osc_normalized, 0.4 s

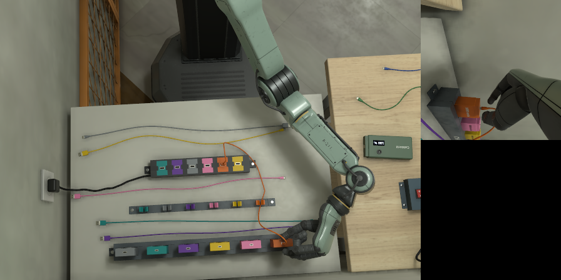R 756 162 972, 14 -86 -49, 97 1 26, 10, tips 19 36 149, 21 77 150, 8 53 89, -14 48 80. Base. Camera 718 -51 2269, -20 1 -98, 5 100 0

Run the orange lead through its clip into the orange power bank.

[-0.002, -0.006, -0.003, 0.000, 0.000, 0.000, 0.95, 0.000, 0.037, 0.000, 0.007, -0.036, 0.000, 0.000, 0.000, 0.000, 0.000, 0.000, 0.000, 0.000, 0.000, 0.000]
